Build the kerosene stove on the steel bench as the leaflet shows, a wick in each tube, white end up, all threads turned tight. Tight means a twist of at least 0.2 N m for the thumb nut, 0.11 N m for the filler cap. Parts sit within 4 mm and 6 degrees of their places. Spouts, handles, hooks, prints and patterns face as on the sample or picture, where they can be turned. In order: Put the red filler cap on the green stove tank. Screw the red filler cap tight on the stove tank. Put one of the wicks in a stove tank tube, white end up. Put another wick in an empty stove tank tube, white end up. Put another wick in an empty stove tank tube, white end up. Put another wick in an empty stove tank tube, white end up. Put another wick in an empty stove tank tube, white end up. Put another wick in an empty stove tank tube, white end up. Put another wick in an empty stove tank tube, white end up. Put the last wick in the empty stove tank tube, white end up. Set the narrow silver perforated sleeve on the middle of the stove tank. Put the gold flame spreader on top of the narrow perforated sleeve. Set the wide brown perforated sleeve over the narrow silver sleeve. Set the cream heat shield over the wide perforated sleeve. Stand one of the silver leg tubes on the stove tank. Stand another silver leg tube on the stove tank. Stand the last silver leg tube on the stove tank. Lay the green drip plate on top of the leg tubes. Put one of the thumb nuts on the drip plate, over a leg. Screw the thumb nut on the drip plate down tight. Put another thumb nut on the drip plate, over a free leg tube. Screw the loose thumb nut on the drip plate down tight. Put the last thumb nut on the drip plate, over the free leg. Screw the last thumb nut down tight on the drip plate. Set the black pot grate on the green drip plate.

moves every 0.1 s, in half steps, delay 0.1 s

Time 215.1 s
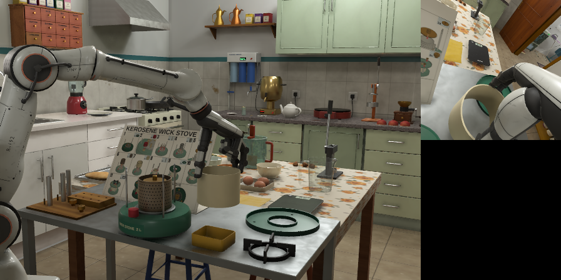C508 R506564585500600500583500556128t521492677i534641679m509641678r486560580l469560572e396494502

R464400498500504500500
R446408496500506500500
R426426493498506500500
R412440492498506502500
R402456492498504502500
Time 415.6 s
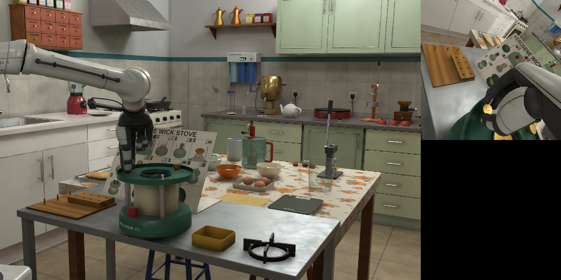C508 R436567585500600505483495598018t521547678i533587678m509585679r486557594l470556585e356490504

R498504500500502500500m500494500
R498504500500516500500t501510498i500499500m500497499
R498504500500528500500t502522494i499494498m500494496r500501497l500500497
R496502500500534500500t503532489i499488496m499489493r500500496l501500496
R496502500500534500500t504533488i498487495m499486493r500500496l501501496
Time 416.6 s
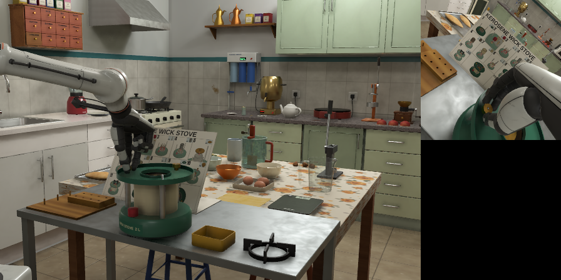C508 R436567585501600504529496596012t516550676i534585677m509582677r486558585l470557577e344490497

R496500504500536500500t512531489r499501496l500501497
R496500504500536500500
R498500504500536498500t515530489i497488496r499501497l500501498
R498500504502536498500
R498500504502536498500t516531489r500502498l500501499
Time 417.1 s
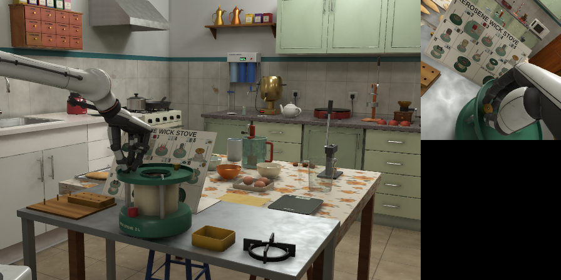C508 R436568585502600503558496581011t514551676i534585677m509582677r486559581l469559573e338492491

R498500504500536500500
R498500506500534500500t518531489r500502499
R498500506500522500500
hold
R500500504t520531489i497486495
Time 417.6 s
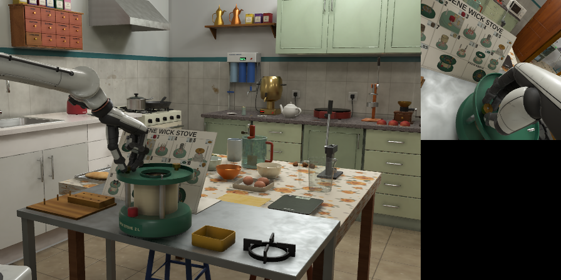C508 R436568585503600503576496565011t514551676i534585677m509582677r486561579l469560572e337492487

hold
hold
hold
Rt520530488i495484494
hold
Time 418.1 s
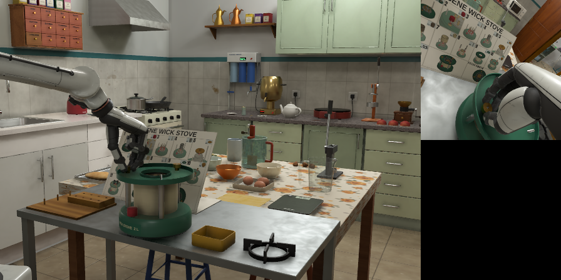C508 R436567585503600503576496565010t516552676i535587678m509581677r486561579l469560572e337492487

hold
hold
Rt512519494i498487496m500493497
Rt503505499i500497499m500499499
Rt500499500i500501500m500501500
R498494500t500499500m500501500
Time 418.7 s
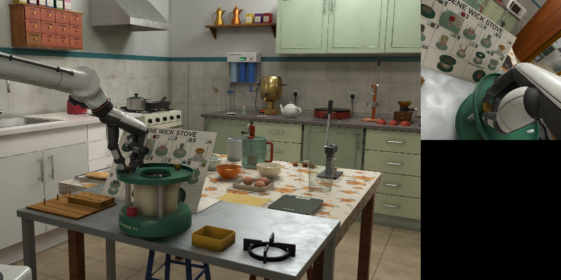C508 R436567585503600503576496565012t518551677i535589678m509581677r486561579l469560572e337492487

R498474500t501498500i499502500m500502500
R500448500t501498500i499502500m500502500
R500418500t501497500i500503500m500503500
R500400500t501495500i500501500m500504500r500499502l500500503
R498390500t502496500i500499500m500504500r500497509l501497507
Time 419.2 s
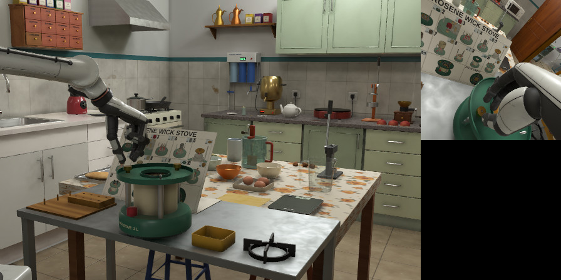C508 R436554585503600503577496564020t519547677i534593678m509585677r486561579l469560572e336492487

R498392504i500497500r500498506l500498505
R495396518498498498500i500496500l501498507
R488404539498496498500t501500500r500498505l501499505
R479428567496494496500r500497505l501498504
R474458589496490494500r500498504l501500502
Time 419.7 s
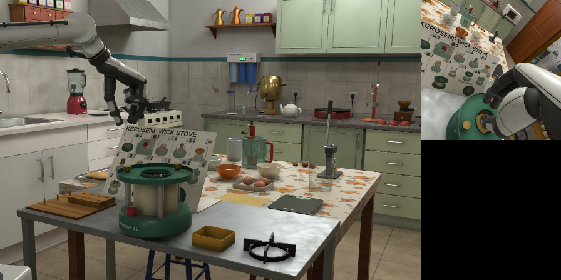C508 R434527591505600502576495565023t521544677i534589678m509588677r486557589l469556582e343491491

R468488601496488494500r500500503l501500502
R467508606496488494500r500501502
R467518606496488492500r500501502
R469522603498488492500
R469522603498488494500
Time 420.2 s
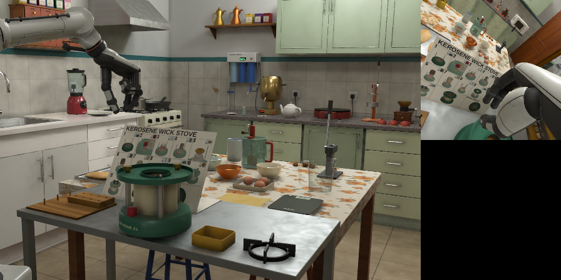C508 R427525615511599497569494572023t521544677i534588678m509588677r486556593l470556585e352490502

R469520603498488494500
R467520604498488492500
R467520604498486492500
R466520602498488492500
R469520603498488492500
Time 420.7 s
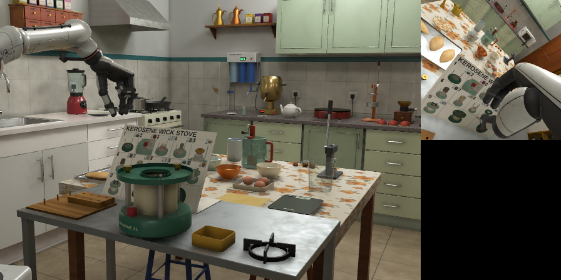C508 R418531643518598494560494580023t521544677i534588678m509588677r486557594l470556585e358492521

R469520603498488494500
R469520603496488494500
R468520601496488492500
R468520599498488492500
R472522589500488494500
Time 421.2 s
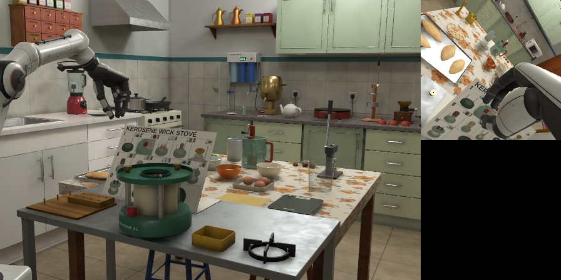C508 R408537674526596491550495586023t521544677i534588678m509588677r486557594l470556585e361507553

R477524575500490494500
R481524565498492494500
R482536557498492494500
R486550551498492496500
R488550545500492496500
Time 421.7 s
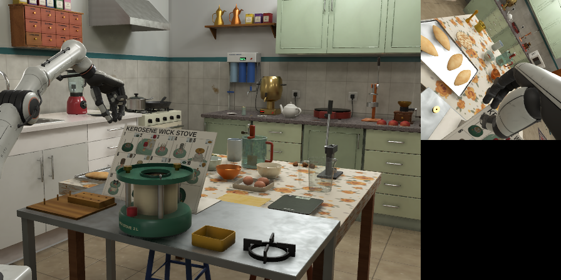C508 R402545693532594490542495590023t521544677i534588678m509588677r486557594l470556585e360527573

R491556532500494496500
R495558520500496498500
R497556512500496498500
R498574510500496498500
R498594504
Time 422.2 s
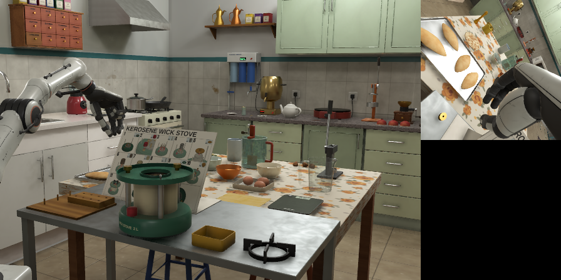C508 R401559700535593490538495592023t521544677i534588678m509588677r486557594l470556585e359528574

R500606500
R500610498
R500606498
R500606498
R500586498
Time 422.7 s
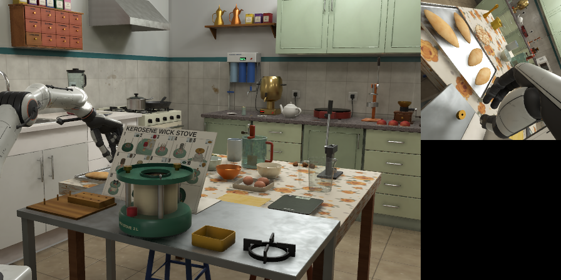C508 R400587701535593491537495593023t521544677i534588678m509588677r486557594l470556585e359523570

R500562498
R502532498
hold
hold
R500496498
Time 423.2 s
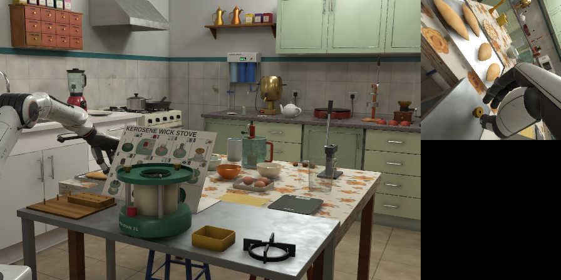C508 R400602701535593491537495593023t521544677i534588678m509588677r486557594l470556585e359525572

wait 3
R502498498
hold
hold
R504514496t500499500i500501500m500502501
R506530494t500493500i500507500m500507501
R506538494
R502532496m500504500
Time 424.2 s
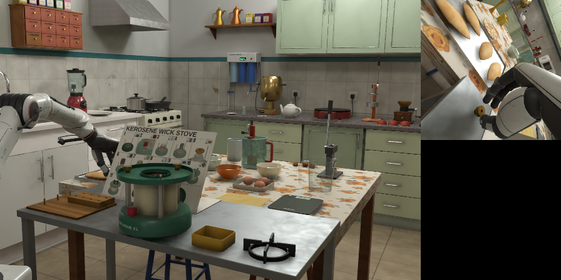C508 R401606700535593491537495593031t521540677i534592678m509593678r486557594l470556585e359525572

R500518498
hold
R500498498
R500498498
Rt500504500i500497500m500497500
Rt500506500i500494500m500494500
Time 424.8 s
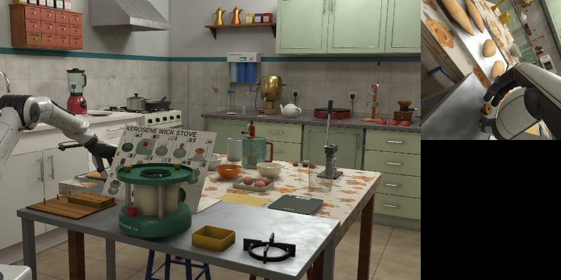C508 R401610700535593491537495593035t521538677i534595678m509594678r486557594l470556585e359526572

hold
Rt500505500i500494500m500494500
Rt500504500i500494500m500494500
Rt500504500i500494500m500494500
Rt500501500i500494500m500494500
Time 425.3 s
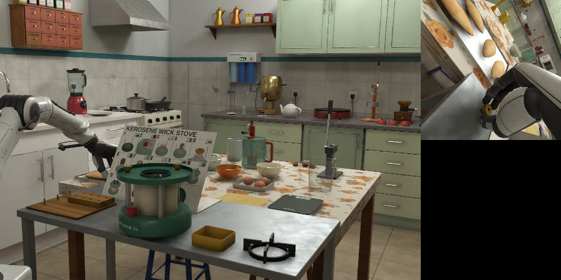C508 R401610700535593491537495593019t521545677i534585679m509585679r486557594l470556585e359526572

Rt501503499i500498499m500498499
Rt501510497i499496498m500496497r500501497l500500497
Rt502518495i498494497m500494496r500500496
Rt502519494i498492497m500493496r500500496l501500496
Rm500493497r500500496l501501496
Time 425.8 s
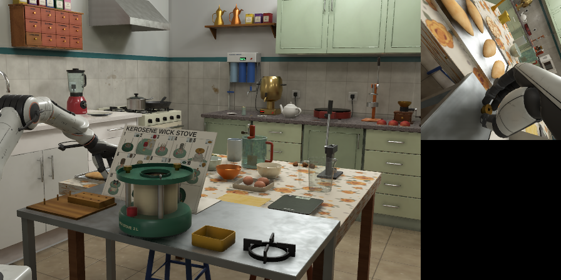C508 R401610700535593491537495593015t521547676i534584678m509583677r486557590l470556582e359526572

Rt501517495i499491497r500500496
Rr500501496l501501497
Rt501516495r500501496l500501497
R500496498
R500482498r499501496l500501497
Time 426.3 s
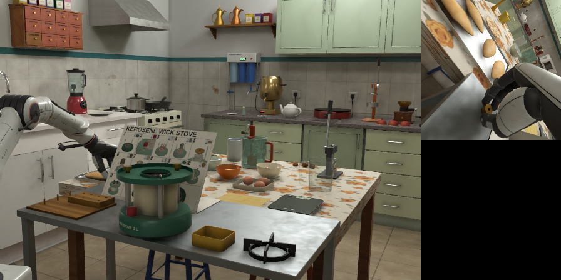C508 R401610700535593491537495593015t521547676i534584678m509583677r487558584l470558577e359526572

R500464498
R500436498r499501497l500501497
R500414498
R502394498r500502498
R502390496
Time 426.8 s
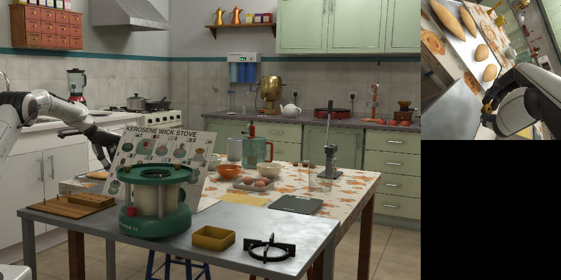C508 R401592700535593491537494593015t521547676i534584678m509583677r486559580l469559573e359522570

R500388496
R500388498
R500394498
R502402496
R504424492500502500500
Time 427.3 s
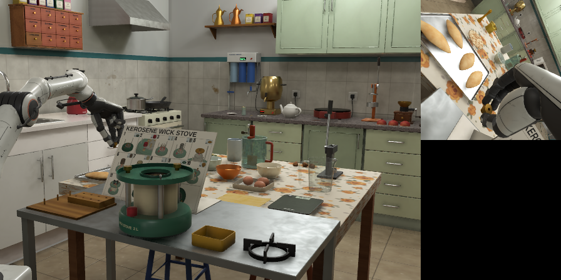C508 R401566700535593491537495593015t521547676i534584678m509583677r486560579l469559573e359523570

R504448490500504500500
R505466488
R505470488498504500500
R505468488
R505470488500502500500
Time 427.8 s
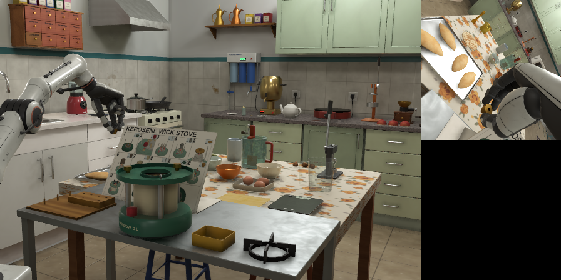C508 R402552698534593490540495592015t521547676i534584678m509583677r486560579l469559573e360531576

R505470484500504500500e505550526
R511464473500506500500e504514508
R514464463500506502500e503450468
R518456451500508502500e502422448
R520458449500508500500e500434452
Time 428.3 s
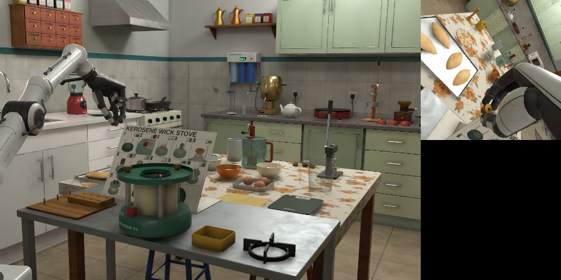C508 R406543691533594489544495589015t521547676i534584678m509583677r486560579l469559573e361526572

R524470445500510500500e501432442
R527474437500510502500
R531474429502510502500
R538474416502512500500
R544472404500514500500
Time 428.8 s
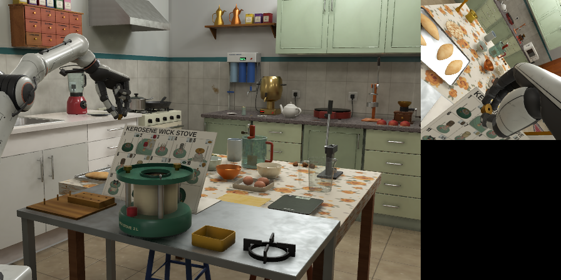C508 R414536673531594487553494585015t521547676i534584678m509583677r486560579l469559573e361507553

R546472398500514502500
R544474400500514502500
R544474400500516502500
R544474402500516502500
R544474402500514502500
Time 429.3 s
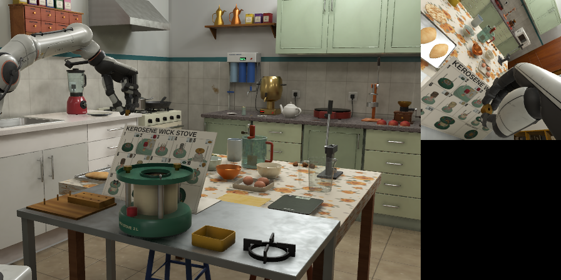C508 R425529649528595485563493577015t521547676i534584678m509583677r486560579l469559573e361497535

R544474402498514502500
R544472400498516502500
R544472402498516502500
R546472402500514500500
R546474402500514500500
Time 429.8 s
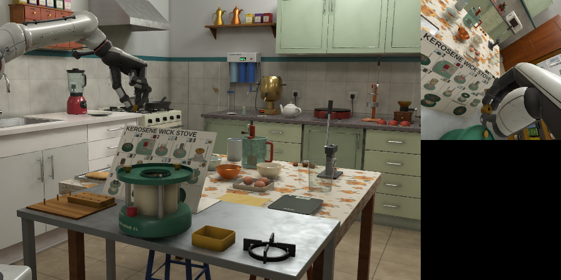C508 R437523623524596483573494568015t521547676i534584678m509583677r486560579l469559573e359492518

R544474400498516502500
R544474402498516502500
R546472402500514500500
R546472400500514500500
R544472402498516502500
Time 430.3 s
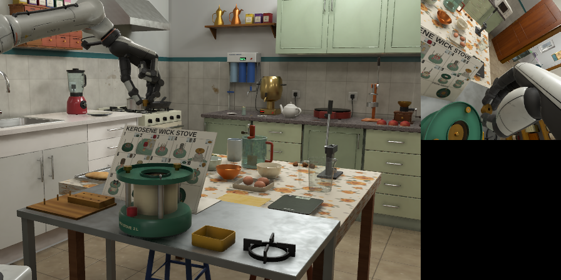C508 R450515593520596481582494557015t521547676i534584678m509583677r486560579l469559573e354490504

R546474402498516502500
R546480404500514500500
R544494404500514500500
R540522408498514500500
R535554424498510500500
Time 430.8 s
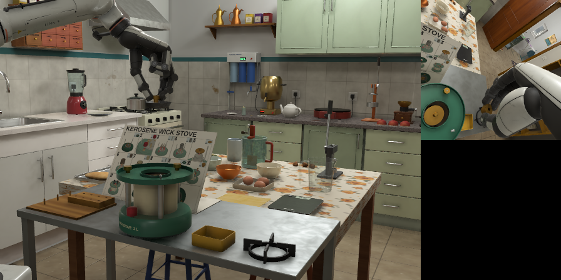C508 R462514567516597480589495545015t521547676i534584678m509583677r486560579l469559573e349490500

R524582453498506500500t503516495r499501500
R513600475
R504612494
R500612500
R498610504
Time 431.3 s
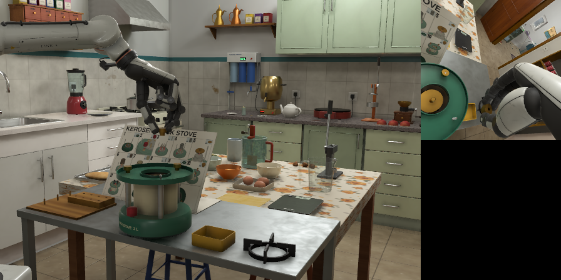C508 R465540560514597478590496543015t522547676i534584678m509583677r485560580l469559573e343490496

R498598502
R498574502
R498548502
R500520502
R500504500
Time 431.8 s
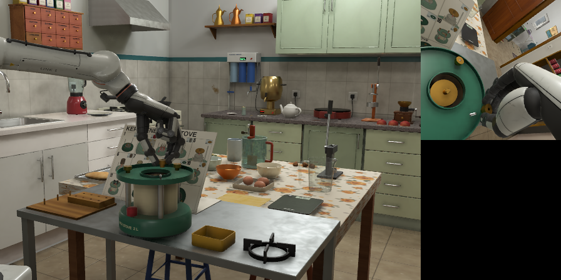C508 R465557560515596478590496543015t522547676i534584678m509583677r485561580l469559573e343490495

hold
hold
Rt501516495m499493498
hold
R498500502
hold
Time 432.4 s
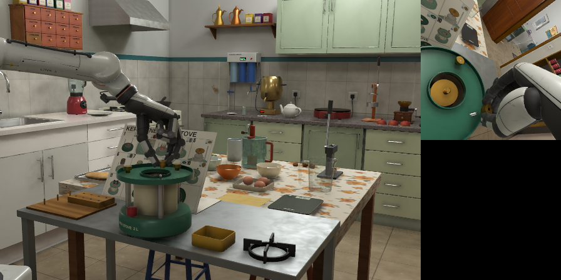C508 R465557560515597478590496543015t522548676i534584678m509583678r485561580l469559573e343490495

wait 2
R498500500
R496504500502500496500
R494508500
R492510498500500494500
R492508500500502494500
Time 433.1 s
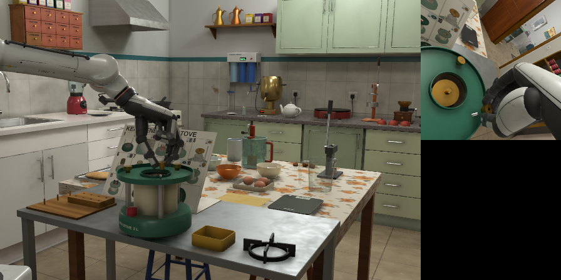C508 R464559560517596479590493543015t522548676i534584678m509583678r485561580l469559573e341491494

R492508500502500496500
R496510500502500498500
R498512498
R500510500
R500510498
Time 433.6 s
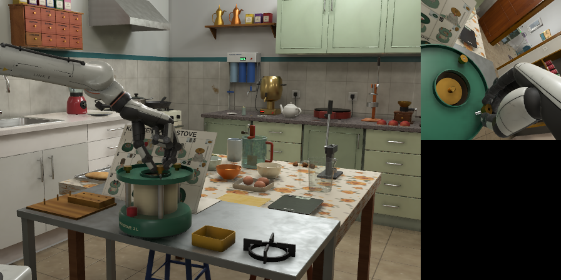C508 R463562560520596480590490542015t522548676i534584678m509583678r485561580l469559573e340491493

R500512498
R500498500
R500498500
hold
hold
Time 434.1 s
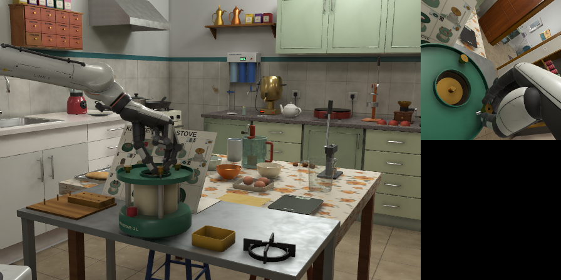C508 R463562560520596480590491542014t522548676i534584678m508583678r485561580l469559573e340491493

hold
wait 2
R500500498498500498500
hold
hold
R500500502
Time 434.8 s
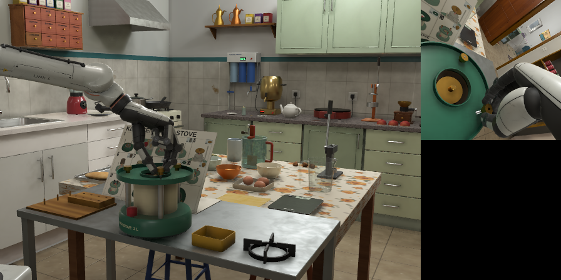C508 R464562560520596479590490543014t521548676i534584678m508583678r485561580l469559573e340491493

R498500502
R496500502
hold
R498500500t501515496i497490497m500493497
R498500498
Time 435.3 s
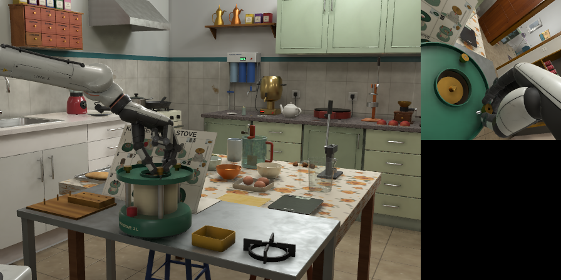C508 R463563560520596479590490542014t521548676i534584678m508583678r485561580l469559573e340491493

R500498496
hold
R502498500
hold
R500502500
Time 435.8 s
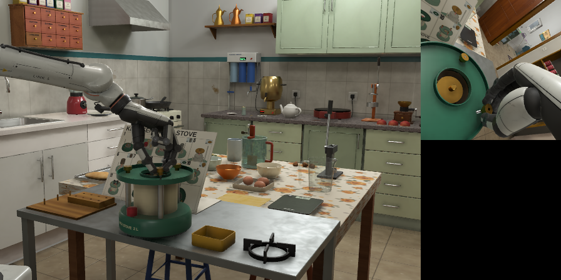C508 R463562560520596479590490543015t521548676i533584678m509583678r485561580l469559573e340491493

R498506500
R498510500
R500510500
R500510500
R500510500
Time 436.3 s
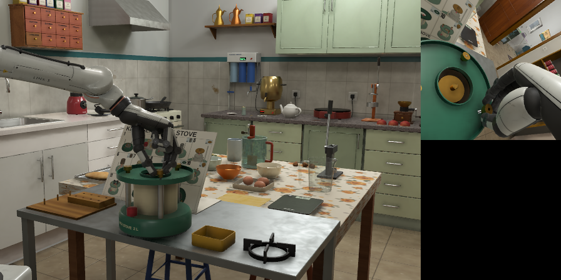C508 R463565560520596479590490543015t521548676i533584678m509583678r485561580l469559573e340491493

R498512500
R498512500
hold
hold
Rt501512496i499491497m500494497
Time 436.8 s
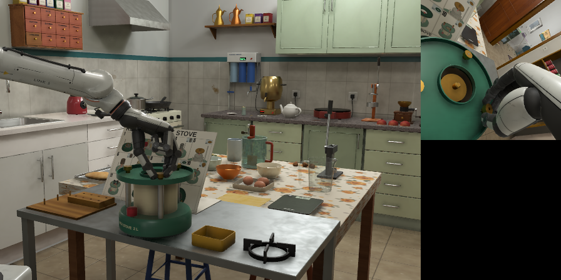C508 R463567560520596479590490542015t521548676i533585678m509584678r485561580l469559573e340491493

R500500498502500502500t500504499i500497499m500498499
R510496492512498507500t500499500i500501500m500501500
R521490483525496511500t500499500i499501500m500501500
R529486477533496513500t500499500i499502500m500502500
R531484475533498513500t499500499i500502500m500503500
